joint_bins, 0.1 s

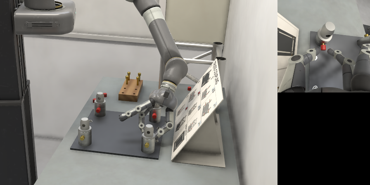R joints -31 93 -46 91 -134 -50 11, 452 -209 55, -41 -55 -73, -91 33 26, 23, tips 0 -25 176, 30 121 161, 0 22 178, -30 124 157. Torso joints 978. Base. Camera 238 -1446 775, 12 91 -41, 99 -11 4

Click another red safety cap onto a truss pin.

127 123 128 129 124 124 132 72 128 122 128 128 127 129 128 135 128 128 128 128 126 128 128 128
